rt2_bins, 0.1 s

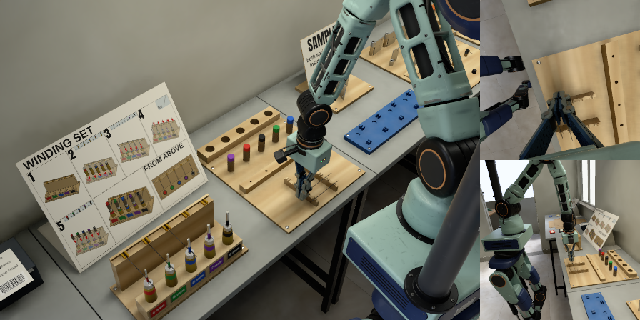R 369 38 46, 1 0 -100, 98 18 1, 0. Base. Camera -303 677 1049, 60 -39 -70, -54 -84 1

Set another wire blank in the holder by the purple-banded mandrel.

0 127 132 138 128 128 137 255 128 128 128
